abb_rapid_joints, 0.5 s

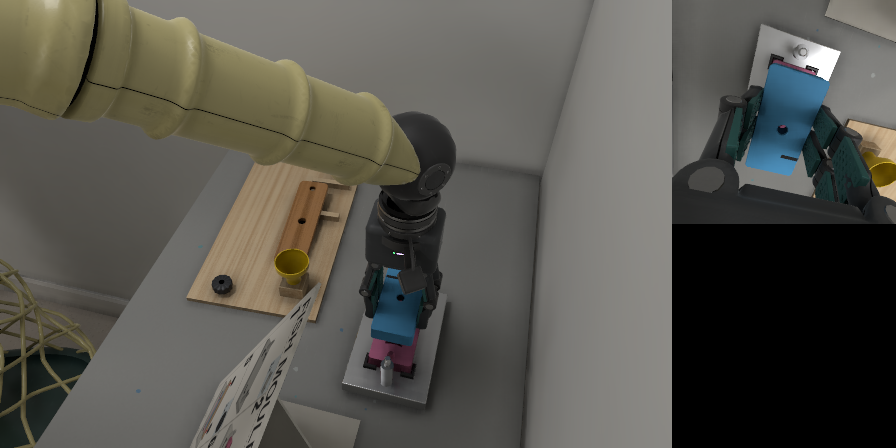R joints 127 18 23 83 143 54 134, 869 -232 108, 0 0 -100, -94 34 0, 52. Torso joints 614. Camera 772 -684 711, 3 70 -71, 100 -7 -2
MoveAbsJ [127.3,18.4,22.5,82.8,143.3,54.3,133.6], vmax, fine, tool0;
g_MoveTo 51.9;
Set_torso [613.7];

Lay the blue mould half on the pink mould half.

MoveAbsJ [124.9,18.0,22.2,83.0,142.4,51.6,134.2], vmax, fine, tool0;
g_MoveTo 41.9;
